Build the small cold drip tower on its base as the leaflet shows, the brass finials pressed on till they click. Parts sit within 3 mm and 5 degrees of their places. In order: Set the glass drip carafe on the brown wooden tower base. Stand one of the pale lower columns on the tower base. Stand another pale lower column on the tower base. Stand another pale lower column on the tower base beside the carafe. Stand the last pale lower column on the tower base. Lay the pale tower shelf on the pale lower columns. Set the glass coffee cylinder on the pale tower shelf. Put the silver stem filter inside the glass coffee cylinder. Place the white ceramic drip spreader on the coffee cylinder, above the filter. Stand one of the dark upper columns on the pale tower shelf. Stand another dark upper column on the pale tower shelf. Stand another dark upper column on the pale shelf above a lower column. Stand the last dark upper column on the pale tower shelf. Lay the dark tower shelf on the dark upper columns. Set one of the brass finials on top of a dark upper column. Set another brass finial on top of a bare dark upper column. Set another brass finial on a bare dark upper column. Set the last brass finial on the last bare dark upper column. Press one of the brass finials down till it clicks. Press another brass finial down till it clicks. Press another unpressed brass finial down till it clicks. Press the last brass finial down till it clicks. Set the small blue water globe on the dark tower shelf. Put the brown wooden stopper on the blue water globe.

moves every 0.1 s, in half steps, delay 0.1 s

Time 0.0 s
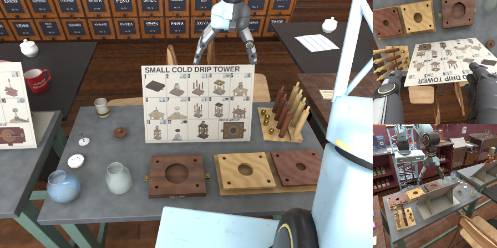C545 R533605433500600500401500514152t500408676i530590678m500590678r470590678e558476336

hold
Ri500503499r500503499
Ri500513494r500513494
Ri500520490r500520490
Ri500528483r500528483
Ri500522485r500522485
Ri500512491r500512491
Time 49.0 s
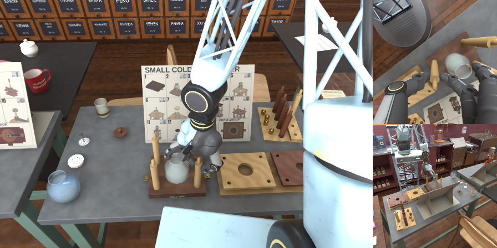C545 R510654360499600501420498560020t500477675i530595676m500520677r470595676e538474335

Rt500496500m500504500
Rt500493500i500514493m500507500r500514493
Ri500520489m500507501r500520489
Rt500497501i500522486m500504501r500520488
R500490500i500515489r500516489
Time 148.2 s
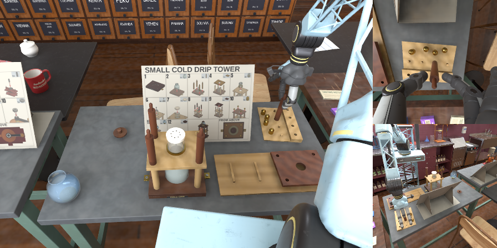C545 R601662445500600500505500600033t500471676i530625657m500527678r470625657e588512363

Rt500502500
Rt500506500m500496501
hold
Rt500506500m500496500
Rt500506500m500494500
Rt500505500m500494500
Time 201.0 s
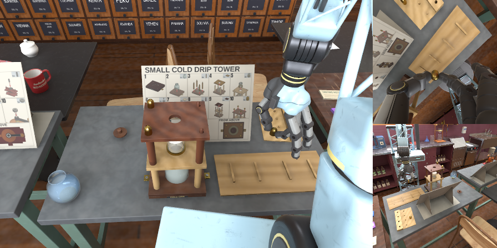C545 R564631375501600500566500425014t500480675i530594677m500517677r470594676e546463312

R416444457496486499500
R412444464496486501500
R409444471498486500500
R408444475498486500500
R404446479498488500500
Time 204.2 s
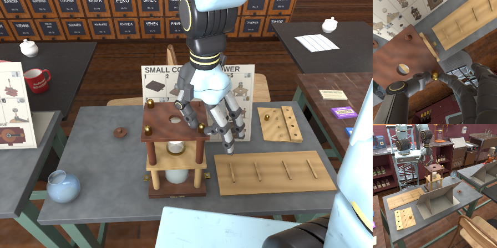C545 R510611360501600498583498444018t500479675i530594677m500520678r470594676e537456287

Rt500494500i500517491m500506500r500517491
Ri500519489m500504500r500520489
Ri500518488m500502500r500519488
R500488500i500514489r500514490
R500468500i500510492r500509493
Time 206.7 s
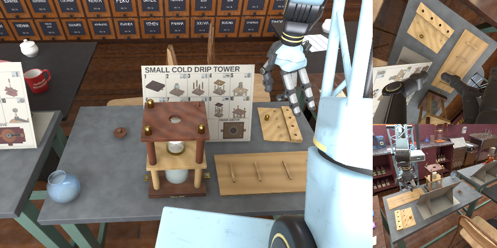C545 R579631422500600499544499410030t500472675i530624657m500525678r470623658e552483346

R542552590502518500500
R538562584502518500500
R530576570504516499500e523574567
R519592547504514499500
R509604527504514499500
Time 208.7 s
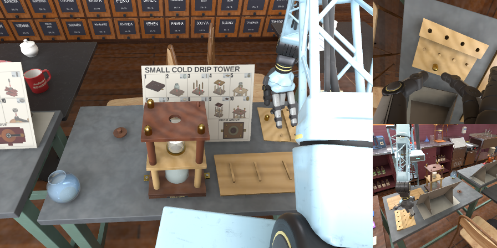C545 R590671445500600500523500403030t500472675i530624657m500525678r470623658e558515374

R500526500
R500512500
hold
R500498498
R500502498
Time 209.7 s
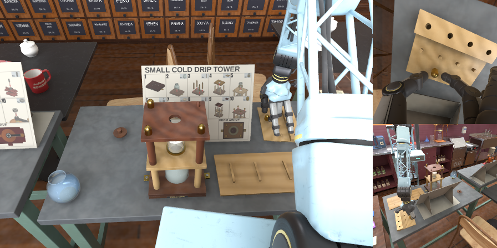C545 R590682445500600500524500403030t500472675i530624657m500525678r470623658e561523378

hold
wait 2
Rt500501500m500499500
Rt500504500m500495500
hold
Rt500504500m500495500
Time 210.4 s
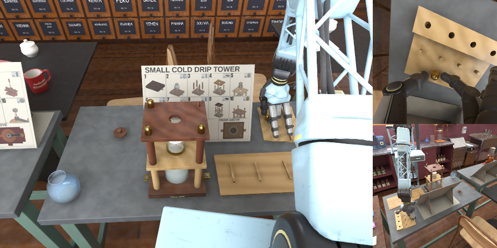C545 R590683445500600500524500403026t500474675i530624657m500523678r470623658e561523378

Rt500504500m500495500
Rt500504500m500495500
Rt500504500m500495500
Rt500501500m500497499r500501499
Rt500505498i500497503m500491496r500499501
Rt500509496i500493506m500484493r500494505
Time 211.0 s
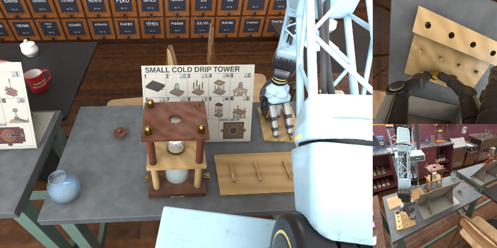C545 R590683445500600500524500403017t500478676i530624657m500518679r470623658e561523378

Rt500510496i500493506m500484493r500491507
Rt500511496i500492506m500483493r500491507
R500494500i500492506r500492506
R500474500500498500500i500492506r500492505
R500448498i500492505m500484494r500492505
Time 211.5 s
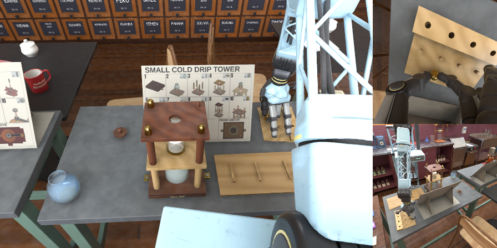C545 R590682445500600500524500403014t500479675i530613666m500516677r470612667e561522377

R499420494500496500500i500493505r500493504
R497404486500494500500i500495503r500493504
R491402465500492500500i500495503r500494503
R487412441498490500500i500499500r500495503e491416441
R482426426498490500500i500498501r500496502e492420436
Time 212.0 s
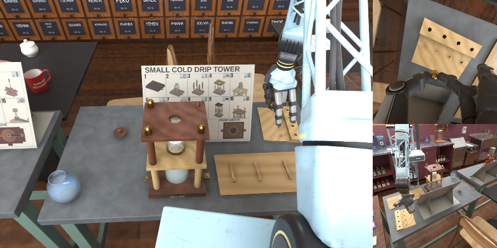C545 R589662441500600501529501404014t500479675i530604672m500516677r470602673e558507368

R480436416498490500500e490424435
R475444409498490500500i500496502e487428431
R470450408498490500500r500498501e485432432
R466454409498490500500e483438430
R460454410496490499500i500498501e480440428
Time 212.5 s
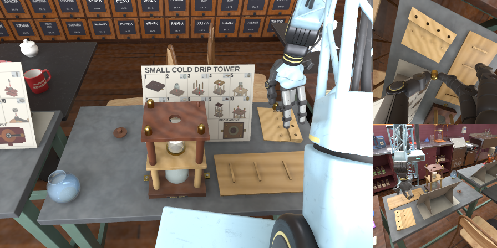C545 R582644416500600501538501408014t500479675i530600674m500516677r470597676e554483346

R453454413496488499500e476444427
R446452419498488500500
R438452428498490500500
R429450436496490501500i500498501r500499500
R420450446496488501500
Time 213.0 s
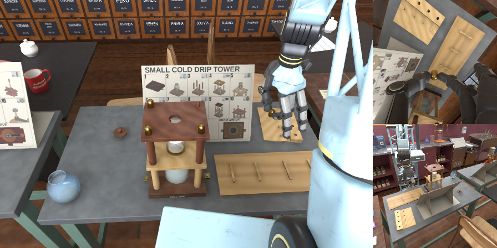C545 R567631395501600501547500412014t500479675i530599675m500516677r470596676e546469325

R415450457498488500500
R410452468498490500500
R406454477498490500500
R404454488498490500500
R401454492498490500500
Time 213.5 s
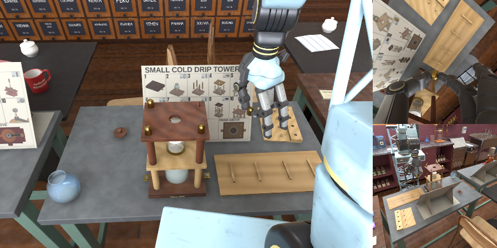C545 R544618386501600500556499417014t500479675i530597676m500516677r470595676e538461308

R400456499498490500500
R401460503498492502500
R403464504498492502500
R412470507498494500500
R436490504498496500500
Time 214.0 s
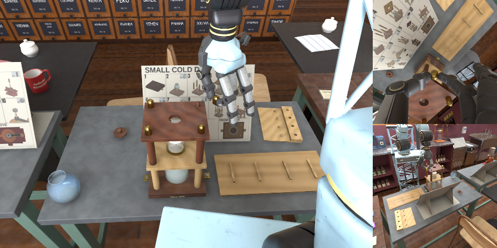C545 R519608385501600499562499421014t500479675i530597676m500516678r470595676e534460302

R462508503500496502500
R484510501
R496504501
hold
hold
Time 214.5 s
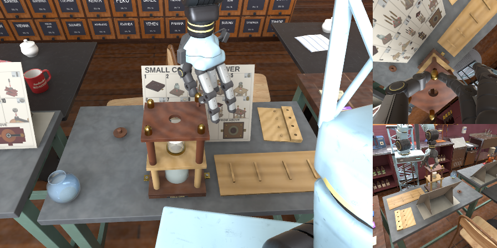C545 R509607386501600499564498423014t500479675i530597676m500516678r470595676e531461304

hold
R500504500
R500508500
R502512500
R502512500
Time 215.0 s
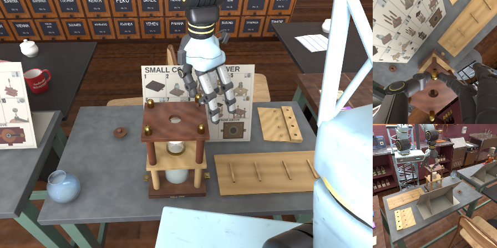C545 R509608386501600499564499423014t500479675i530597676m500516678r470595676e531461304

R500512500
R500510500
hold
R500500500
hold
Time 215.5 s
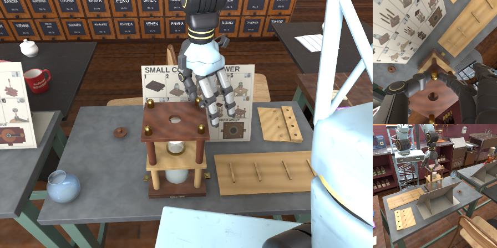C545 R510611386501600499564499423014t500479675i530597676m500516678r470595676e530462306

hold
R500500500t500505498m500492497
Rt500499500m500499500
Rm500501500
hold
Rt500499500m500501500
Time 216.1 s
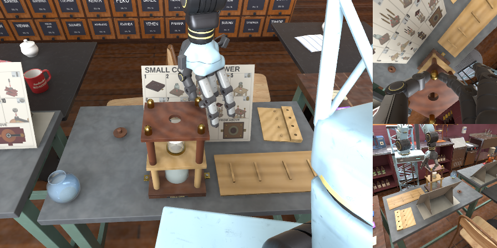C545 R510611386501600499564499423017t500477675i530597676m500518678r470595676e530462306

hold
Rt500495500i500502499m500505500r500502499
Rt500494500i500514492m500507500r500515492
Rt500495500i500520487m500506500r500519489
Rt500498500i500519487r500521486
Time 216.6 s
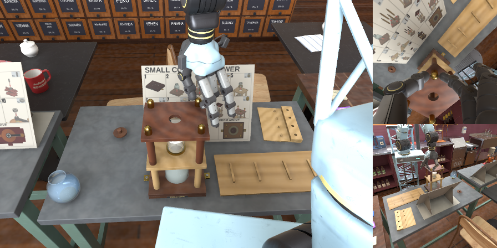C545 R510611386501600499564499423025t500474675i530601674m500522678r470599674e530462306

R500492500i500513490r500515489
R500478500t500501500i500509493r500511492
R502468500i500506495r500506495
R502468498502500502500
R500476500r500501498
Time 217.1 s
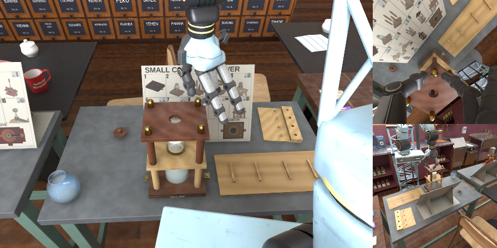C545 R510607386501600499564499423030t500472675i530623658m500526678r470624658e531461303

R500488500502500502500r500505496
R500498500r500505496
hold
Rr500502498
Rt500502501m500496500
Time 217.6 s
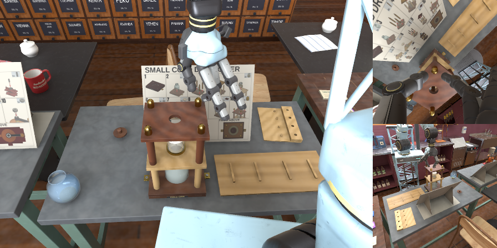C545 R510604386500600501564501423030t500472675i530624657m500526678r470624657e532460300

Rt500504501m500495500
Rt500504500m500495500
Rt500506500m500495500
Rt500506500m500495500
Rt500505500m500495500
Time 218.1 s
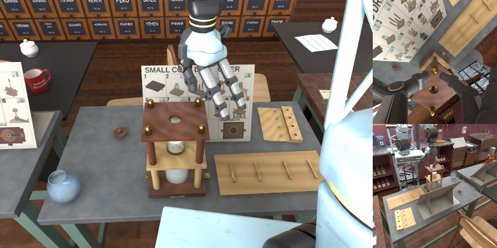C545 R510604386500600501564501423021t500476676i530624657m500520678r470625657e532460300

Rt500505500m500495500
Rt500505500m500495500
Rt500505500m500495500
Rt500505500m500495500
Rt500505500m500494500
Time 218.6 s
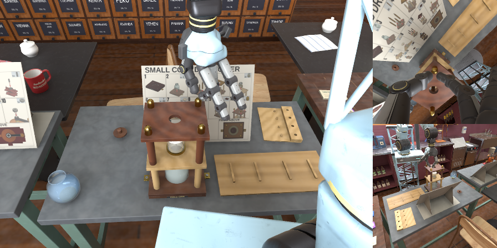C545 R510604386500600501564501423006t500484676i530624657m500513678r470625657e532460300

Rt500505500
Rt500503499m500495498
Rt500513495i500496504m500481491r500495504
R502504500t500516492i500493506m500475487r500493506
R502510502t500510496i500493506m500485493r500493506
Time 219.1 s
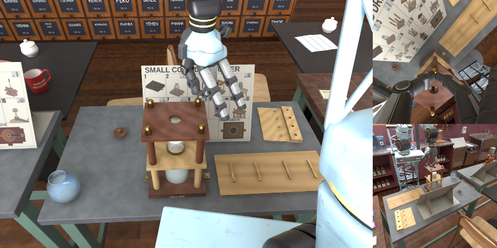C545 R510604386500600501564501423000t500489676i530623659m500507678r470622659e532460300

R502514502t500503499i500492506m500495498r500492506
R502514502t500501499i500492506m500497499r500492506
R502512500i500492505r500492506
R500510500t500504498i500496503m500493497
R500514500i500499500r500499500
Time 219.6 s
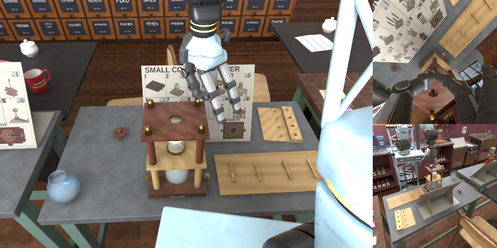C545 R510607387500600501564501423000t500488676i530610668m500508678r470611668e532460302

R500518500i500504497r500504497
R500522500i500505496r500506496
R500526500i500505496m500492497r500506496
R498528500t500505499i500504497
Rm500491498r500503497
Rr500502498
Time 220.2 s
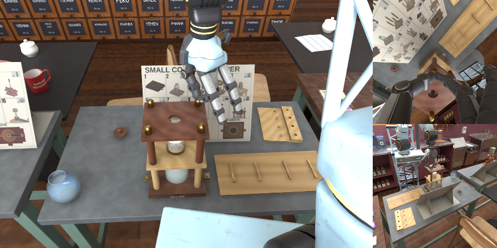C545 R510608387499600501564501423000t500489675i530615664m500509677r470616664e532460303

hold
hold
R500506500
R499486496
R500474480
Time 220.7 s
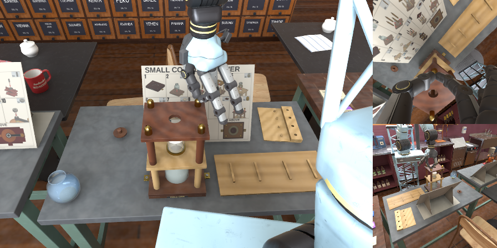C545 R510607387500600501564501423000t500490675i530617663m500509678r470618663e532460303

R504468456
R505478428t500505498m500490496r500499501
R505492407t500506497i500499501m500489495r500498501
R504504404t500507497m500488495r500498502
R504512416t500508497i500498502m500487494r500498502
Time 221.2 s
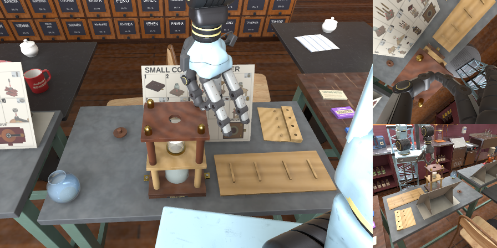C545 R511603367499600501564501423000t500490675i530616664m500508678r470616664e538456284

R502522449t500508497i500498502m500486494r500498502
R502528479t500506497i500492505m500489495r500495504
R499524496t500501499i500493505m500496498r500495504
R500516500i500495503r500498501
R500518500t500503499i500501499m500492497r500504497
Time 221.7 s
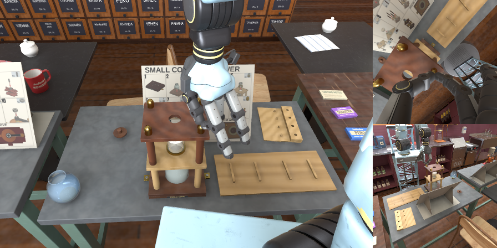C545 R511607360499600501564501423000t500489675i530609669m500508678r470612667e538455282

R500522502i500504497r500507495
R500526502i500506496r500509493
R500528500t500504499i500506496m500491497
R500530500
hold
hold
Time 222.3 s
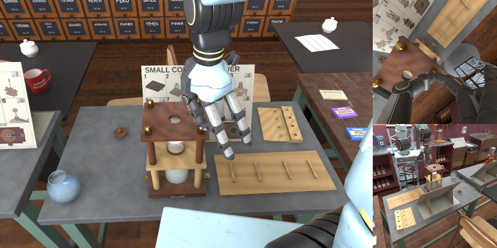C545 R511608360499600501564501423000t500490674i530616664m500510677r470617664e538456283

R500510500
R498490500
R486476501500496500500i500501499m500490497r500504497
R469468500500490500500
R441474499500482500500t500505498m500490496
R416488498500474500500t500506498i500499500m500489495r500501499
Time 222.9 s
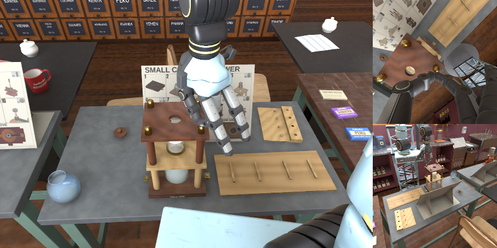C545 R508603360499600501567501425000t500489675i530616664m500508678r470619662e539455280

R402498498500468500500t500507498i500499501m500488495r500499500
R402500496500468500500t500507497i500498501m500487494r500499501
R410506497500472500500t500508497i500498502m500486494r500496503
R424514498500478502500t500506498i500493505m500489495r500492506
R455522498498486502500t500501499i500492505m500495498
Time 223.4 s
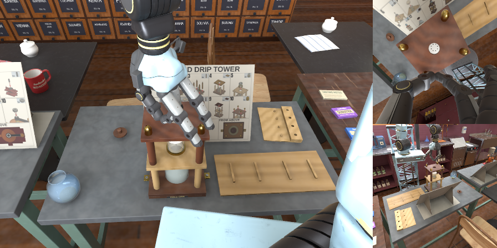C545 R483602359500600501584500446000t500490675i530615665m500508678r470619662e532457286

R482526499i500493505m500496498r500494504
R498522498500498502500t500501499i500498501
R502516500t500501499i500501500m500496498r500498501
R502514500t500504498i500503498m500493497r500500499
R502520500i500506496m500492497r500504498
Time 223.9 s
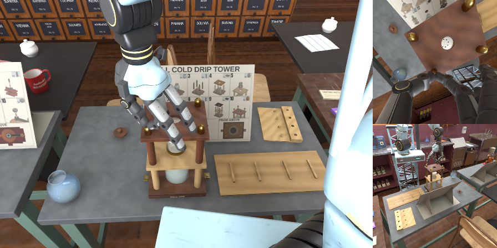C545 R477607359500600500587501452000t500489675i530608669m500508678r470610668e528458292

R500522500t500504499i500506496r500506496
R500524500i500505496
R500524502i500504497r500505496
hold
hold
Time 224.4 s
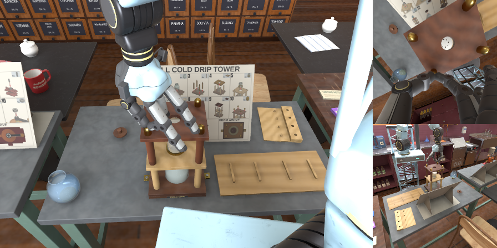C545 R477608359499600501587501451000t500489674i530615665m500509677r470612667e528458292

R502504500
R502486502
R501472518
R500466541t500505499m500491497
R497478572t500506498m500490496
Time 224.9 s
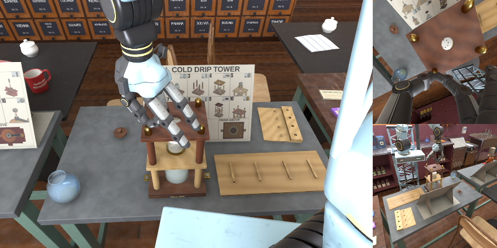C545 R477605361499600500587501451000t500489675i530616664m500508678r470620661e529458291

R497492590i500499501m500489496
R497500562t500507498m500488495r500499500
R500500520t500508497i500498502m500487494r500499501
Ri500498502m500486493
Rt500508496i500497502m500485493r500495504
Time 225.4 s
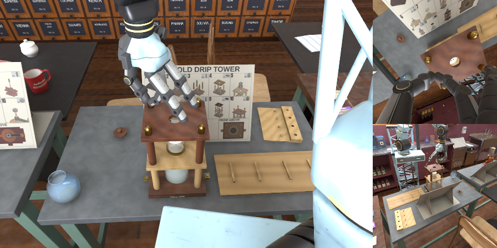C545 R477602376500600500587500451000t500490676i530616664m500508678r470619662e526460299

Rt500502499i500494504m500495498r500492506
R501498504t500501499i500498501m500496498r500495504
R499490515t500501499i500498501
R500492531t500501499m500496498r500500499
R498510543i500498501r500502498
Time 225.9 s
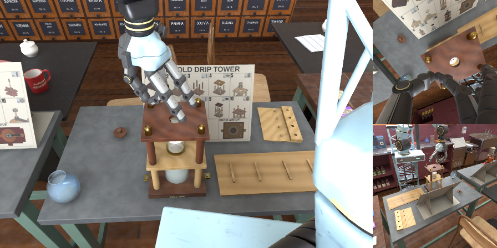C545 R476601377499600501587501451000t500489676i530611668m500508678r470614666e526460299

R498526545i500499500r500503498
R497532529
R500528510i500501499
R500520500m500497498
R500516500
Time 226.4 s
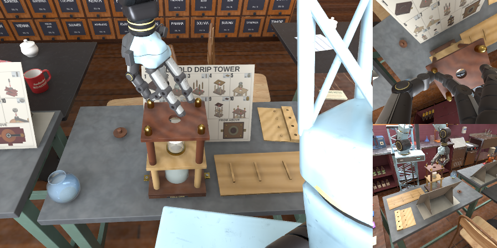C545 R476607385500600500587500451000t500488675i530609668m500508678r470614666e522463308

R500516500t500504498i500503499m500493497r500503497
R500520498i500505497r500504497
R500522498i500505497r500505496
R500524498t500504499
Ri500503498m500492498r500504497
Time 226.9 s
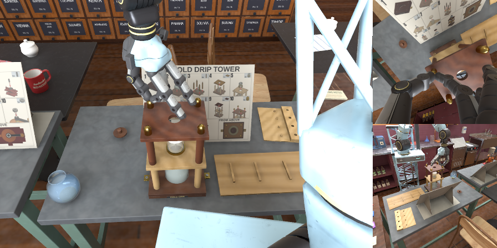C545 R476608385499600501587501451000t500489674i530615665m500509677r470617664e522464309

hold
R500524498
hold
R500518498t500504500i500501499r500501499
R500500498t500492502i500503497m500505501r500502498
R498480498t500476502i500506495m500523502r500504497
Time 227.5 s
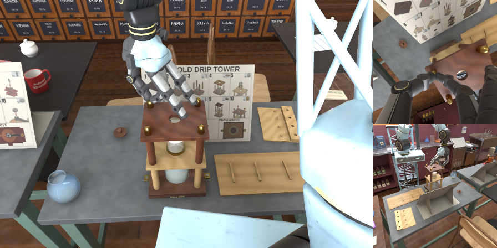C545 R476608385499600501587501451000t500489674i530617663m500509677r470620661e522464309

R493456495500498500500t500469501i500507494m500533500r500504496
R482442489500496500500t500473500m500528500r500503497
R457456478500492500500r500503498
R431480468500490500500r500505496
R416502463500488500500r500503497
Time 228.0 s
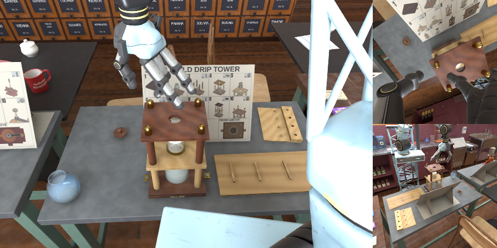C545 R470598382499600501589501455061t500458676i530625657m500542678r470623659e522462303

R411518458500488500500
R408528456498486500500
R409532458500484500500
R409532458500484502500
R413534458500484502500
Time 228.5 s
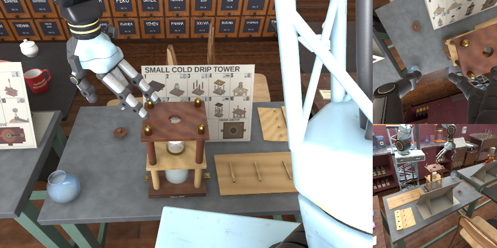C545 R447603372500600500594500466064t500456676i530625657m500543678r470625657e513465306

R413538460500484500500
R413542462500484500500
R418550463500484502500
R424558464500484502500
R430566466500484502500
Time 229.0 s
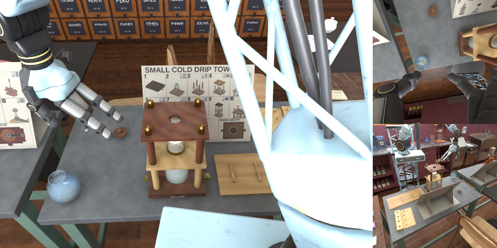C545 R424614361500600500598500480064t500455676i530625657m500543678r470625657e499471311

R438576471500486502500e442542529
R448584475500486502500
R458590482500486502500
R469596486500488502500e433550513
R482594491500490502500e439548510
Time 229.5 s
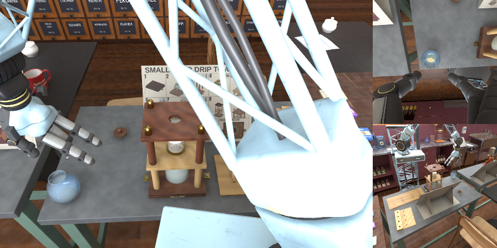C545 R408635354500600500600500494064t500455676i530625657m500543678r470625657e482484318

R493576495500494502500
R500552500500496502500
R500524502
R500506500
hold
